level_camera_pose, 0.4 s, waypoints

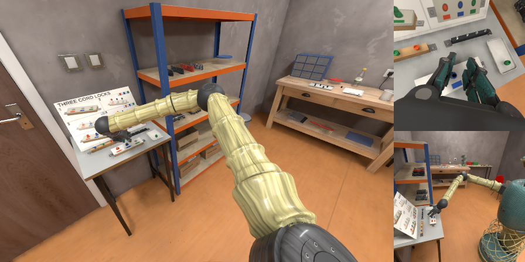R -421 539 706, -6 77 63, 99 -1 11, 26. Camera 605, 0 57 82, 100 0 0
R395635427494577563599499511026

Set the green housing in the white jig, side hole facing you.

R415632441466578553584500554026
